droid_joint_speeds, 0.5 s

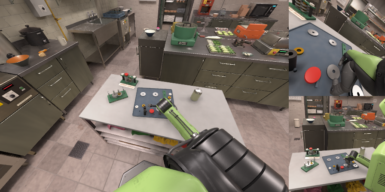R joints -5 30 120 -90 55, 425 -346 6, 0 0 -100, 69 -72 0, 28, tips 16 17 107, 16 77 108, 6 43 74, -10 40 66. Torso joints 578. Head -28 49. Camera 120 -38 633, 58 -31 -75, -48 -88 0

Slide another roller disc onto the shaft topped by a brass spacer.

[0.06, -0.05, 0.05, -0.06, -0.13, 0.64, -0.001, -0.004, 0.004, -0.001, 0.004, 0.005, 0.000, 0.000, 0.000, 0.000, 0.000, 0.000, 0.000, 0.00, 0.00]
